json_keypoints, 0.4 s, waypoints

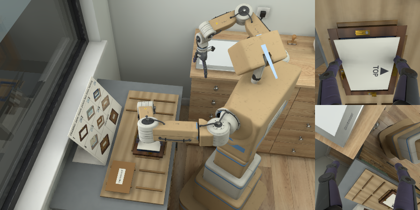R 431 -232 205, 0 0 -100, -87 49 0, 126, tips 0 -74 146, 0 74 147. L 404 296 47, 0 0 -100, 87 50 -1, 121, tips 0 69 147, 0 -68 147. Base. Camera -255 993 1531, 41 -49 -77, -78 -62 -3
{"right": {"points": [430.8, -232.4, 324.6, 494.5, -268.1, 204.6, 366.9, -196.9, 204.6], "thumb": [0.0, -74.5, 146.0], "index": [0.0, 74.1, 146.5]}, "left": {"points": [404.8, 296.5, 166.7, 465.1, 331.3, 46.3, 343.4, 260.8, 47.1], "thumb": [0.0, 69.3, 147.0], "index": [0.0, -68.0, 147.5]}, "base": [0.0, 0.0, 0.000]}

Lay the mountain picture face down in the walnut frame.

{"right": {"points": [430.7, -232.4, 324.6, 494.4, -268.1, 204.6, 367.0, -196.7, 204.6], "thumb": [0.0, -74.6, 145.9], "index": [0.0, 73.7, 146.1]}, "left": {"points": [406.5, 293.6, 164.9, 460.7, 324.7, 44.6, 351.9, 261.6, 45.1], "thumb": [0.0, 44.3, 150.8], "index": [0.0, -29.9, 150.5]}}
